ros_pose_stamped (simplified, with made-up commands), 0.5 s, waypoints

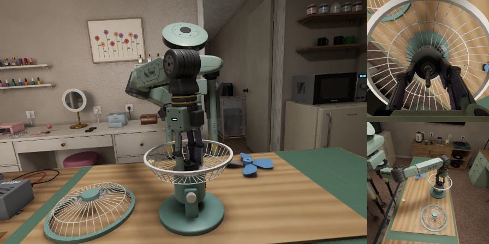R 794 16 159, 0 0 -100, -83 56 0, 54. Base. Camera 1278 48 366, -98 -8 -21, -7 100 -6
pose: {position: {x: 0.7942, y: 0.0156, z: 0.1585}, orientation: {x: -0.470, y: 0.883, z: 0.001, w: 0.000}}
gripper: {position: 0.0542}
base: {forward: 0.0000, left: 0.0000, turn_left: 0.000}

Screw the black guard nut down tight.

pose: {position: {x: 0.7946, y: 0.0146, z: 0.1586}, orientation: {x: -0.503, y: 0.865, z: -0.001, w: -0.001}}
gripper: {position: 0.0643}
